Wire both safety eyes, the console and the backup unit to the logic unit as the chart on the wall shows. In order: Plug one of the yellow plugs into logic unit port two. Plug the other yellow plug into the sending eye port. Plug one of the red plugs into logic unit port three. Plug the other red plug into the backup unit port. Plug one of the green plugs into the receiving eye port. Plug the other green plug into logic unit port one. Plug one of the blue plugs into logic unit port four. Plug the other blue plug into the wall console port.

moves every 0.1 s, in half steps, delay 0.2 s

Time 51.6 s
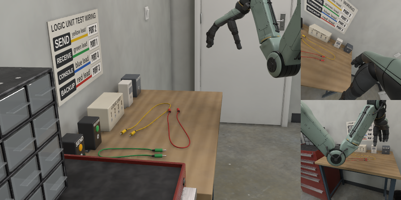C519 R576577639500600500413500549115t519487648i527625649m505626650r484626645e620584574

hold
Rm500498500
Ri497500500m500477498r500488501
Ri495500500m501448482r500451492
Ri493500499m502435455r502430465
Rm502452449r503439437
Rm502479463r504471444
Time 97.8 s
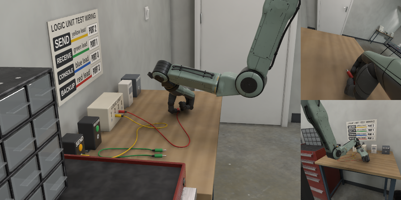C519 R524646617491599514583500556007t522538629i524575631m508552590r487548579e585594553

Ri500495500
Rt500497499i500499499
Rt501500498i501498498m500500498r500500498
Rt501503497i501497497m500499496r500500496
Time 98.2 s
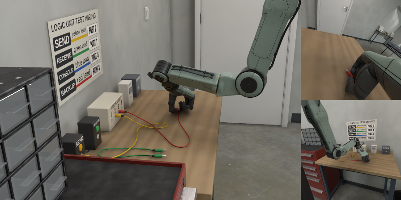C519 R524646617491599514583500556002t522540629i524570631m508552590r487548579e585594553

Rt501507498i501493498
Rm500500496r500500496
R500494500m500500496r500500497
R500488500t500506498i501495498m500500496r500500497
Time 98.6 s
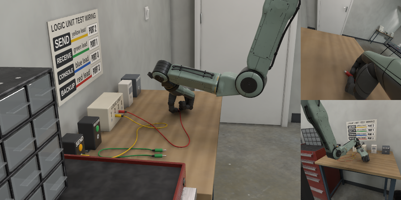C519 R524646617491599514583500556000t523542627i525567629m508552586r487548576e585594553

R500482500i501494498m500500496r500501497
R500476500m500500496r500501497
R500478500t501507497i501494497m500500496r500501497
R500488500
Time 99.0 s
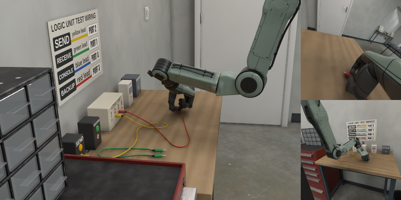C519 R524644617491599513583500556000t522542628i525567630m508552582r487549572e585594554

Rm500501497r500501498
hold
hold
R497490515t502512494i502489493m500501501
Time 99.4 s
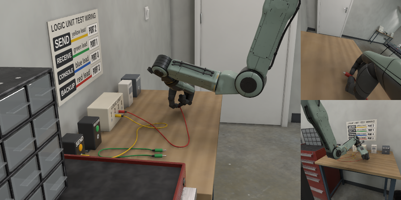C519 R524641617491599513583500556000t522542628i525567631m508553577r487550569e585594554

R494480532t503520490i504482489
R489478549500496498500t504523487i505480486m500501500r500501500
R482478567500488498500i505479486
R480482585498476500500t504524486i505478485r500501499
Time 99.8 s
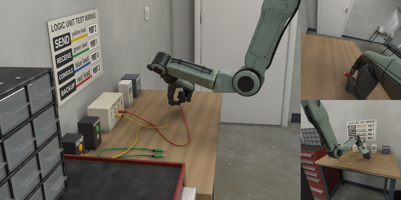C519 R523638622491599513582500557000t522542629i525567631m508554577r487551568e583593555

R476488598498464500500m500500499
R474494607500460500500
R473498611500458500500
R472502609500458500500
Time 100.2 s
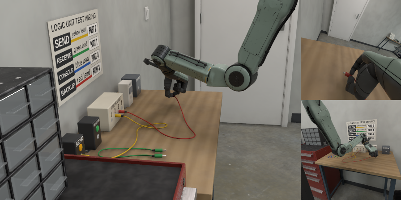C519 R518635641490599509569501573000t522542629i525567631m508554576r487552568e578591562

R475506603500460500500
R480508587502466500500
R483510570502472502500
R487508551502482502500
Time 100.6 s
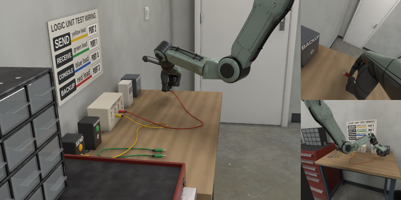C519 R513636664489599504544502590000t522543629i525567631m508554576r487552567e574586574

R492506534502492502500
R493504518502496502500
R497502507
hold
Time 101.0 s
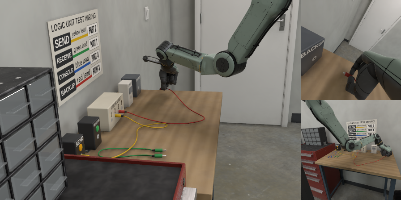C519 R511638675488599503533501594000t522543629i525567631m508554576r487552567e571583581

hold
hold
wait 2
R482500503501494504500
R465498509501490506500
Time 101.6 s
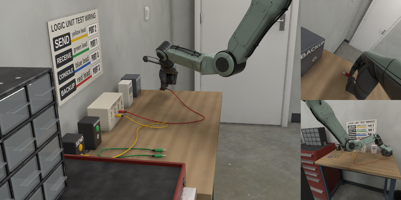C519 R510638675488599503533501594000t522543629i525567631m508554576r487552567e571583581

R449498512504486509500
R440498514504484511500
R440498514504488509500
R440496514503494506500
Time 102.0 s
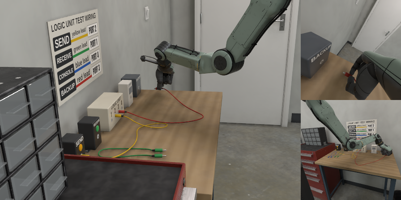C519 R503638677483599504526501597000t522543629i525567631m508554576r487552567e569581583

R447498510
R459498508
R473500505
R482500503
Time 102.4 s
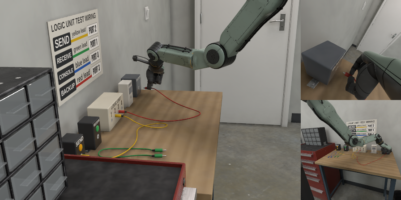C519 R489638680479598504521500598000t522543629i525567631m508554576r487552567e560573588

R488498502
R490498500
R490498500
R490498500
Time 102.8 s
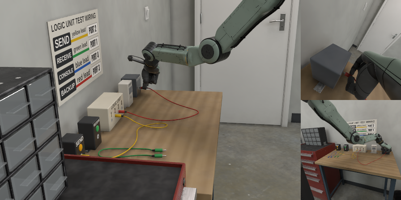C519 R486638681479598504521500598000t522543629i525567631m508554576r487552567e558571590

hold
hold
R490498500
R484498501
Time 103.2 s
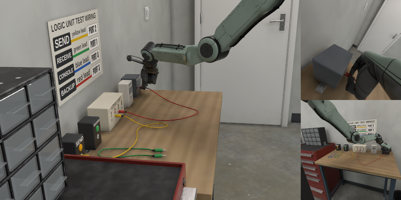C519 R485637681479598504521500598000t522543629i525567631m508554576r487552567e557570590

R480498502500498502500
R480498500
R478498500
R476498501
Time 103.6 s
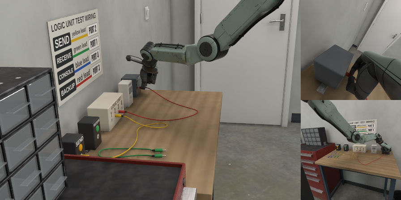C519 R484637681479598504521500598000t521544628i524567632m508554576r487552567e556569591

R480498500
R484496499
R492498502
R500498502
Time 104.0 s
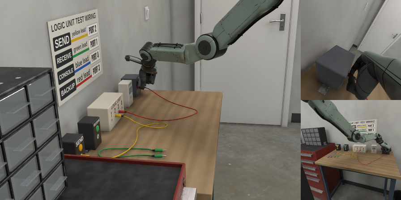C519 R482638681479598504521500598000t520544628i524567632m508554576r487552567e555568592

R502498502
R504498501
R504500499
R502500500
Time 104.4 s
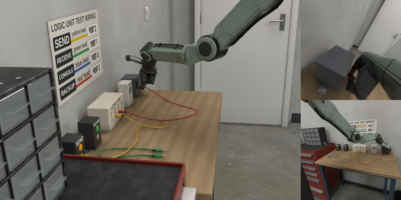C519 R483638681478598504520500598000t521544628i525567632m508554576r487552567e556569591

R504500501
hold
Rt503517491i504483489
R500500500t501506497i501494497
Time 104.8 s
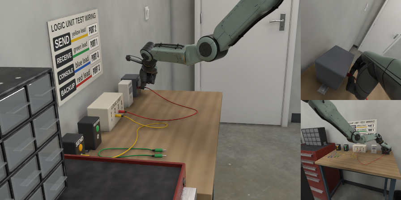C519 R483637682478598504520500598000t521544628i525567632m508554576r487552567e556569591

Rt500499500i500501500
R498500500
Rt500499500i500501500
Rt500499500i500501500
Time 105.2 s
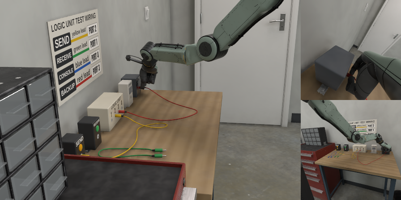C519 R483637682479598504520500598000t521543629i524568632m508554576r487552567e556569591

R502498500t500497500i500503500
R518490497t500494500i499507499m500499504r500499503
R535482493500496500500t501496500i500505499m500500507r500499506
R547476489500484498500t501499500m500500507r500499506
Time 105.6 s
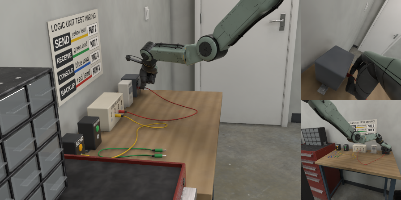C519 R483637682479598504520500598002t521541629i524570632m508554576r487552567e556569591

R550472486500472498500m500500507r500499507
R545476471500462500500t500502500m500499506r500499506
R534484443500454500500t500501500i499499500m500499506r500498505
R521492421500448500500
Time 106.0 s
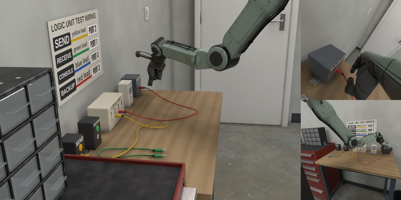C519 R493631678479598501505500600006t522539628i524574631m508553585r487550575e566578586

R508496405498442498500
R500500396498436498500r500500501
R496504393498434500500
R495506391498434500500
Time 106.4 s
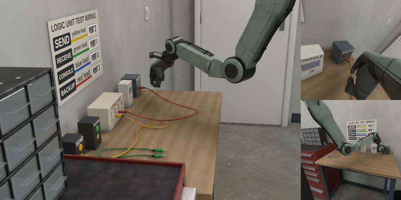C519 R497630657482598492459500591004t522539629i524573631m508552589r487548579e581589573

R495504391498434500500
R493502389498434500500
R493502389498434498500
R493504389498434498500
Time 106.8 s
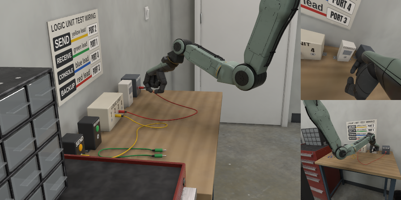C519 R497630636487598486424499565004t522539629i524573631m508552589r487548580e587592566

R493504389498434500500
R493504389498434500500
R493502389498434500500
R493504389498436498500
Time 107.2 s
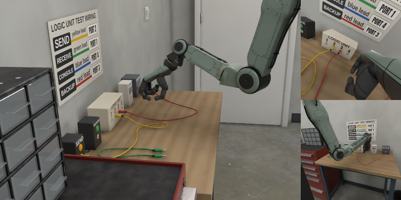C519 R496631611496598482402500521004t522539629i524573631m508552589r487548580e589594562

R493504387498436498500
R493504387498434500500
R494502387498434500500
R494502387498434500500
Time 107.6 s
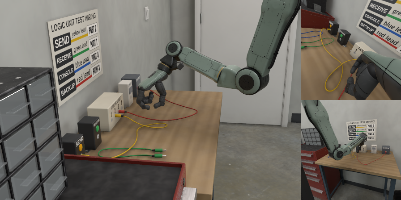C519 R494632584506599484406500466004t522539629i524573631m508552589r487548580e586594559

R493502387498434500500
R493502387498436498500
R494504385498436498500
R494504387498436500500
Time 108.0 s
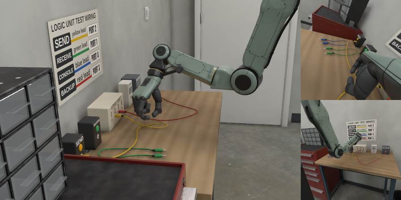C519 R494632563512599488429500430004t522539629i524573631m508552589r487548580e582593557

R495504389498436500500
R496504395498440500500
R497512409498450500500
R498520427498462500500
